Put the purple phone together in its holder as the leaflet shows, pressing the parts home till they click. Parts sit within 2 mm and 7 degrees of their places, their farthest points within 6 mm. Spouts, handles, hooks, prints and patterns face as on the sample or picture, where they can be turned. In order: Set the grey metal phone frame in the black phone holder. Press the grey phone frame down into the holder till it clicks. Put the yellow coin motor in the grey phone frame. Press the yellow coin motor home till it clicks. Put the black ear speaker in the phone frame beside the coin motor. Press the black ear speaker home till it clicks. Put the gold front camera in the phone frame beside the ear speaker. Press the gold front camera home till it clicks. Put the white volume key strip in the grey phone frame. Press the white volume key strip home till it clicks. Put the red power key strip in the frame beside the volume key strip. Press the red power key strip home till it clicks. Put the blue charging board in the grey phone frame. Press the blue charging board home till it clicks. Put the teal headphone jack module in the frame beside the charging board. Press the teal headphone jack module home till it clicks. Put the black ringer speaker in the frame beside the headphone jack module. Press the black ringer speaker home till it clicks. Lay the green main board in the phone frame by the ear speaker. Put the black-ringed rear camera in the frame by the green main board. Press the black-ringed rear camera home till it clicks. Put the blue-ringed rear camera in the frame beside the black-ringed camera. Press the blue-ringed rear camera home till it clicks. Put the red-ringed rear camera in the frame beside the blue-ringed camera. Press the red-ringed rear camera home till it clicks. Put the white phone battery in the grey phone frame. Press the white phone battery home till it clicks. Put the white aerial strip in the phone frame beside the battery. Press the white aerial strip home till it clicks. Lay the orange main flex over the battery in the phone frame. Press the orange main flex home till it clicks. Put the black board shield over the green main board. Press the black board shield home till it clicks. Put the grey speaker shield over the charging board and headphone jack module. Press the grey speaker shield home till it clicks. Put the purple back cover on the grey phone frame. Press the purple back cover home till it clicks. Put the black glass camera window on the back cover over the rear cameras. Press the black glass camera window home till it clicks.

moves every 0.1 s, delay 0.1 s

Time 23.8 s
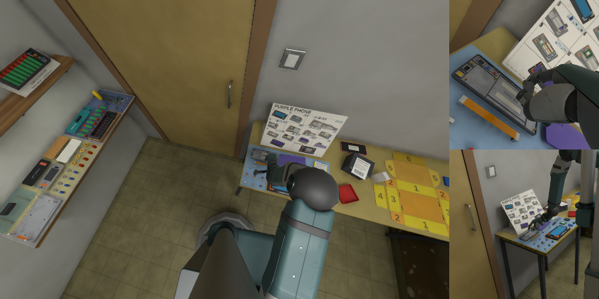C566 R568717324505599514532485593000t533577596i528609622m506540565e551586263 E600566

Rt489431528i494497502m499541556
Rt486434514i495496502m498565545
Rt487449499m499555520
Rm500530502
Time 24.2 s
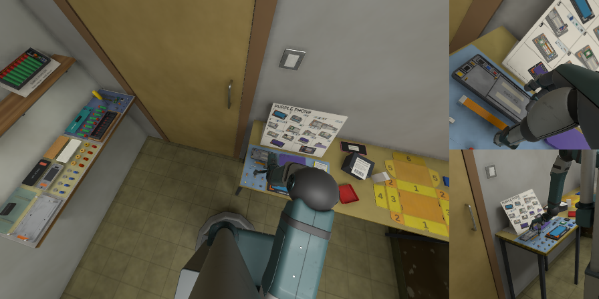C566 R568717324505599514532485593075t521507627i522607624m504588626e551586263 E600566

Rm500511499
hold
R500500501t499506501i500496501m500495500
R500498508498500501500t500507501m500495500
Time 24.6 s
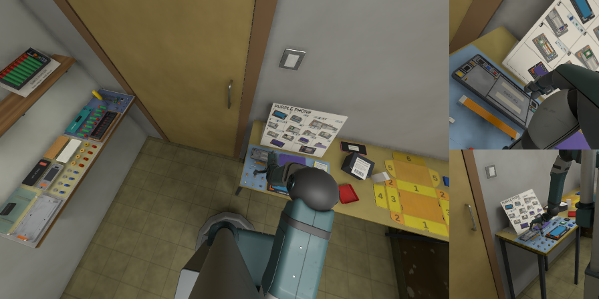C566 R568717324505599514532485593096t515489623i521605624m504606625e551586263 E600566

R499496517495499502500i500494501m500495500
R499496525493498502500t500503501i500498501m500499500
R499496528492498502500t500508501i500495501m500497500
R499496523493498502500t500503500i500499500m500499500
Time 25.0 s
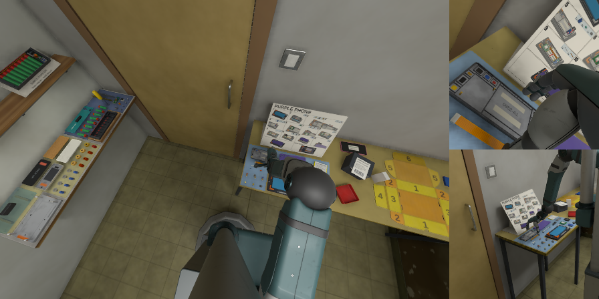C566 R568716332502600507531493595089t515496625i521600626m504601625e550586263 E600566

R498496517495499502500t500507501i500496501m500497501
R498497509t500495499i500501499m500499500
R499499503499500500500
R500500500
